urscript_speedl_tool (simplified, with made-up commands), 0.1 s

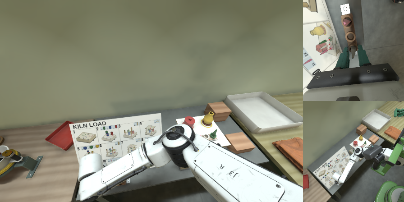R -223 682 148, 0 100 0, 17 0 -99, 28. Base. Camera 1485, 0 67 75, 100 0 0

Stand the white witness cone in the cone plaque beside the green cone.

speedl(in_tool([-0.002, 0.000, 0.019, 0.00, 0.00, 0.00]), a=5)
rq_move(231)
set_base([0.000, 0.000, 0.00])
